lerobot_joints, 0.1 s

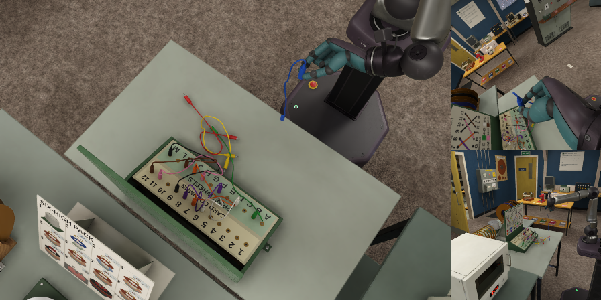R joints -7 7 11 96 121 -86 3, 513 -70 1356, 74 -44 -51, -61 -77 -21, 0, tips 16 37 124, 16 58 126, 7 45 63, -10 43 56, -22 42 51. Torso joints 789. Base. Camera 993 70 2192, -25 -20 -95, -60 80 -1
{"j1.pos": -7.0, "j2.pos": 6.7, "j3.pos": 11.3, "j4.pos": 96.3, "j5.pos": 120.9, "j6.pos": -85.7, "j7.pos": 3.5, "grip.pos": 0, "thumb_x.pos": 15.8, "thumb_y.pos": 37.3, "thumb_z.pos": 124.3, "index_x.pos": 16.4, "index_y.pos": 57.9, "index_z.pos": 125.9, "middle_x.pos": 6.8, "middle_y.pos": 44.9, "middle_z.pos": 63.0, "ring_x.pos": -9.9, "ring_y.pos": 43.4, "ring_z.pos": 55.7, "little_x.pos": -22.2, "little_y.pos": 41.9, "little_z.pos": 50.7, "t1.pos": 789.0, "forward.pos": 0.0, "left.pos": 0.0, "turn_left.pos": 0.0}

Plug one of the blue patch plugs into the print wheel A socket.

{"j1.pos": -8.8, "j2.pos": 12.9, "j3.pos": 12.2, "j4.pos": 103.3, "j5.pos": 119.2, "j6.pos": -81.6, "j7.pos": 16.3, "grip.pos": 0, "thumb_x.pos": 18.1, "thumb_y.pos": 53.1, "thumb_z.pos": 118.3, "index_x.pos": 18.0, "index_y.pos": 42.3, "index_z.pos": 120.2, "middle_x.pos": 6.8, "middle_y.pos": 44.9, "middle_z.pos": 62.9, "ring_x.pos": -9.9, "ring_y.pos": 43.5, "ring_z.pos": 55.5, "little_x.pos": -21.5, "little_y.pos": 41.8, "little_z.pos": 51.2, "t1.pos": 789.0, "forward.pos": 0.0, "left.pos": -0.1, "turn_left.pos": 0.0}
